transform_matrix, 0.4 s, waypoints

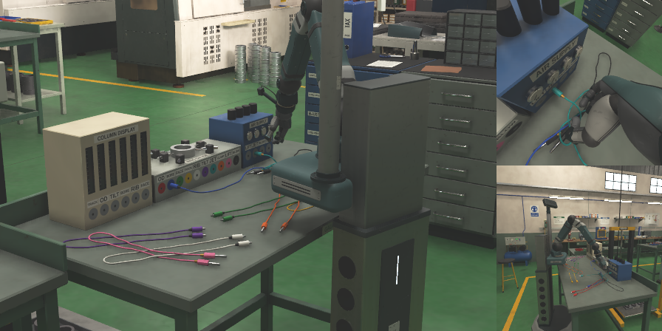R 540 -171 90, 14 47 -87, 34 -85 -40, 13, tips 17 27 107, 17 67 107, 6 44 74. Base. Camera -1358 1534 767, 73 -62 -28, -65 -76 0
matrix: 0.929 0.339 0.145 0.540 0.238 -0.852 0.467 -0.171 0.282 -0.399 -0.873 0.090; gripper: 0.013; thumb: 0.017 0.027 0.107; index: 0.017 0.067 0.107; middle: 0.006 0.044 0.074
base: 0.000 0.000 0.000

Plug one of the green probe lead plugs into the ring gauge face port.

matrix: 0.753 0.654 0.079 0.498 0.559 -0.698 0.448 -0.022 0.348 -0.293 -0.890 0.090; thumb: 0.017 0.028 0.106
base: 0.000 0.000 0.001
